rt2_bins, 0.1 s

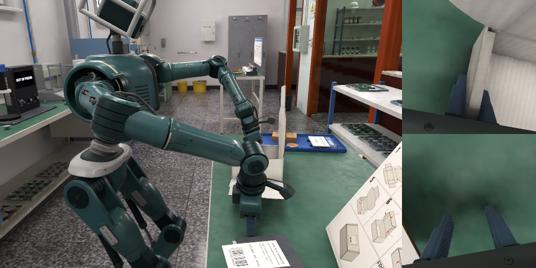R 502 -325 25, 1 28 -96, -1 -96 -28, 46. L 541 120 22, 40 -17 -90, -1 -98 18, 9. Base. Camera 509 -1020 478, -18 94 -30, 98 18 -2

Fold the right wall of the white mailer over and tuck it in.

0 128 131 130 132 127 128 149 129 127 128 136 128 128 255 128 128 128
